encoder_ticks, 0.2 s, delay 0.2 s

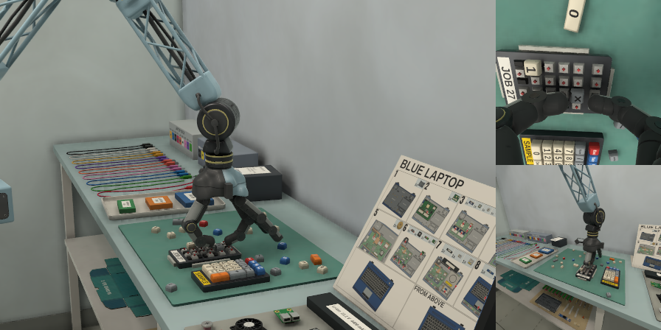R joints 31 33 -6 113 6 35 -29, 543 -356 35, -1 0 -100, 98 -21 -1, 22, tips 0 -24 158, 30 124 157, 0 21 161, -30 124 157. Torso joints 438. Camera -206 -1581 561, 54 81 -24, 83 -56 -1
2404,2429,1977,3332,2113,2441,1718,22,0,-24,158,30,124,157,0,21,161,-30,124,157,438

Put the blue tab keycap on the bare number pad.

2386,2404,1991,3334,2094,2461,1697,22,0,-24,158,30,124,157,0,21,161,-30,124,157,438
